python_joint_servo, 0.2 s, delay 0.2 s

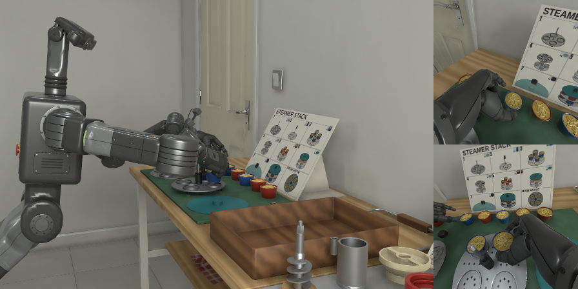R joints 87 46 -90 117 34 -51 120, 536 -51 75, 17 67 -72, 97 -25 0, 33, tips 15 15 124, 15 80 125, 6 45 63, -10 43 56, -22 42 51. L joints 54 31 -37 100 23 -72 93, 651 161 84, 43 -54 -72, -79 -62 0, 44, tips 15 -7 124, 15 -87 126, 6 -44 74, -10 -40 66, -21 -39 59. Torso joints 214. Base. Camera -44 -1500 443, 37 91 -17, 93 -38 0
right.servo_j([1.518, 0.808, -1.575, 2.049, 0.595, -0.889, 2.089])
right.gripper.move(0.033)
right.move_thumb(0.015, 0.015, 0.124)
right.move_index(0.015, 0.080, 0.125)
right.move_middle(0.006, 0.045, 0.063)
right.move_ring(-0.010, 0.043, 0.056)
right.move_little(-0.022, 0.042, 0.051)
left.servo_j([0.938, 0.544, -0.644, 1.747, 0.396, -1.265, 1.615])
left.gripper.move(0.044)
left.move_thumb(0.015, -0.007, 0.124)
left.move_index(0.015, -0.087, 0.126)
left.move_middle(0.006, -0.044, 0.074)
left.move_ring(-0.010, -0.040, 0.066)
left.move_little(-0.021, -0.039, 0.059)
torso.move(0.214)
base.move(0.000, 0.000, 0.000)

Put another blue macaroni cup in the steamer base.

right.servo_j([1.480, 0.802, -1.578, 2.037, 0.550, -0.876, 2.102])
right.gripper.move(0.018)
right.move_thumb(0.016, 0.025, 0.123)
right.move_index(0.015, 0.070, 0.124)
right.move_ring(-0.010, 0.043, 0.055)
right.move_little(-0.021, 0.042, 0.051)
left.servo_j([0.915, 0.492, -0.690, 1.656, 0.325, -1.181, 1.650])
left.gripper.move(0.041)
left.move_thumb(0.015, -0.010, 0.124)
left.move_index(0.015, -0.085, 0.126)
left.move_middle(0.006, -0.044, 0.073)
